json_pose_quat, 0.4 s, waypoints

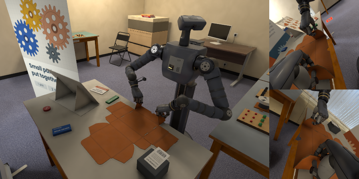R 396 -90 850, 4 9 -99, 32 94 10, 0, tips 16 35 105, 19 52 108, 6 45 62, -10 43 56, -22 41 51. L 390 120 850, 4 -10 -99, -35 93 -11, 0, tips 16 -35 105, 19 -52 109, 7 -45 62, -10 -43 56, -22 -42 51. Base. Camera 1130 634 1559, -60 -64 -49, -74 67 3
{"right": {"position": [0.396, -0.090, 0.850], "rotation": [0.012, 0.163, 0.985, 0.049], "gripper": 0.000, "thumb": [0.016, 0.035, 0.105], "index": [0.019, 0.052, 0.108], "middle": [0.006, 0.045, 0.062], "ring": [-0.010, 0.043, 0.056], "little": [-0.022, 0.041, 0.051]}, "left": {"position": [0.390, 0.120, 0.850], "rotation": [0.012, -0.179, 0.982, -0.054], "gripper": 0.000, "thumb": [0.016, -0.035, 0.105], "index": [0.019, -0.052, 0.109], "middle": [0.007, -0.045, 0.062], "ring": [-0.010, -0.043, 0.056], "little": [-0.022, -0.042, 0.051]}, "base": [0.000, 0.000, 0.000]}

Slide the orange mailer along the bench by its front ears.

{"right": {"position": [0.396, -0.090, 0.847], "rotation": [0.011, 0.164, 0.985, 0.049], "gripper": 0.021, "thumb": [0.015, 0.017, 0.109], "index": [0.016, 0.074, 0.108], "middle": [0.006, 0.044, 0.069], "ring": [-0.010, 0.042, 0.060], "little": [-0.021, 0.039, 0.054]}, "left": {"position": [0.391, 0.121, 0.847], "rotation": [0.011, -0.183, 0.982, -0.052], "gripper": 0.020, "thumb": [0.015, -0.019, 0.107], "index": [0.017, -0.073, 0.108], "middle": [0.007, -0.044, 0.069], "ring": [-0.010, -0.041, 0.061], "little": [-0.021, -0.041, 0.055]}}
